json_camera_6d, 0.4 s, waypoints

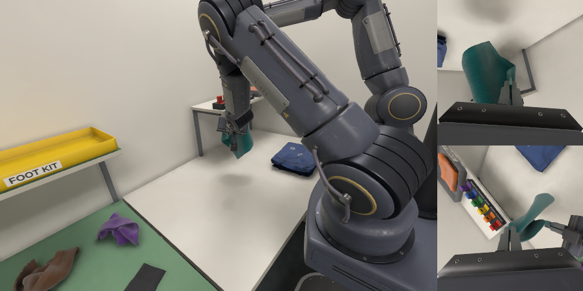R 82 -268 823, -4 56 83, 14 82 -55, 2. L 41 -59 847, -11 14 98, -98 -15 -9, 3. Base. Camera 563, -9 -91 -41
{"right": {"position": [0.082, -0.268, 0.823], "rotation": [0.990, -0.088, 0.113, 0.136, 0.822, -0.553], "gripper": 0.002}, "left": {"position": [0.041, -0.059, 0.847], "rotation": [-0.139, 0.977, -0.159, -0.984, -0.154, -0.086], "gripper": 0.003}, "base": [0.000, 0.000, 0.000]}

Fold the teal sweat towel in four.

{"right": {"position": [0.079, -0.255, 0.829], "rotation": [0.961, -0.104, 0.257, 0.242, 0.765, -0.597], "gripper": 0.000}, "left": {"position": [0.015, -0.052, 0.828], "rotation": [-0.305, 0.911, -0.277, -0.951, -0.309, 0.031], "gripper": 0.000}, "base": [0.000, 0.001, 0.000]}
